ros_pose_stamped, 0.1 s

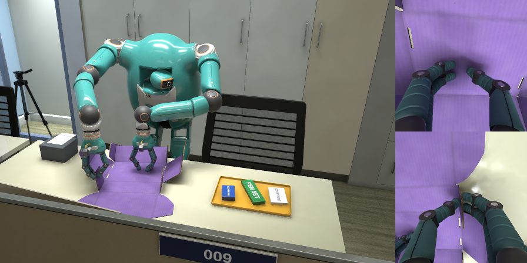R 668 -99 64, 12 7 -99, 12 -99 -5, 1, tips 0 -9 146, 12 9 147, -12 8 147. L 510 36 19, 8 -2 -100, 12 -99 3, 19, tips 0 19 145, 12 -18 146, -12 -17 145. Base. Camera 1747 442 762, -90 -13 -41, -15 99 2
right_pose: {position: {x: 0.6681, y: -0.0990, z: 0.0640}, orientation: {x: -0.996, y: -0.060, z: -0.061, w: 0.029}}
right_gripper: {position: 0.0006}
right_thumb: {thumb_x: 0.0000, thumb_y: -0.0090, thumb_z: 0.1456}
right_index: {index_x: 0.0115, index_y: 0.0089, index_z: 0.1467}
right_middle: {middle_x: -0.0115, middle_y: 0.0084, middle_z: 0.1468}
left_pose: {position: {x: 0.5097, y: 0.0363, z: 0.0194}, orientation: {x: 0.997, y: 0.061, z: 0.040, w: 0.011}}
left_gripper: {position: 0.0192}
left_thumb: {thumb_x: 0.0000, thumb_y: 0.0188, thumb_z: 0.1454}
left_index: {index_x: 0.0115, index_y: -0.0182, index_z: 0.1464}
left_middle: {middle_x: -0.0115, middle_y: -0.0169, middle_z: 0.1450}
base: {forward: 0.0000, left: 0.0000, turn_left: 0.000}

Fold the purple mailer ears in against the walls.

right_pose: {position: {x: 0.6617, y: -0.0976, z: 0.0701}, orientation: {x: -0.996, y: -0.060, z: -0.062, w: 0.027}}
right_gripper: {position: 0.0002}
right_thumb: {thumb_x: 0.0000, thumb_y: -0.0021, thumb_z: 0.1421}
right_index: {index_x: 0.0115, index_y: 0.0034, index_z: 0.1442}
right_middle: {middle_x: -0.0115, middle_y: 0.0029, middle_z: 0.1443}
left_pose: {position: {x: 0.5089, y: 0.0371, z: 0.0062}, orientation: {x: 0.997, y: 0.062, z: 0.040, w: 0.012}}
left_gripper: {position: 0.0213}
left_thumb: {thumb_x: 0.0000, thumb_y: 0.0196, thumb_z: 0.1460}
left_index: {index_x: 0.0115, index_y: -0.0184, index_z: 0.1467}
left_middle: {middle_x: -0.0115, middle_y: -0.0198, middle_z: 0.1485}
base: {forward: -0.0001, left: -0.0001, turn_left: 0.000}
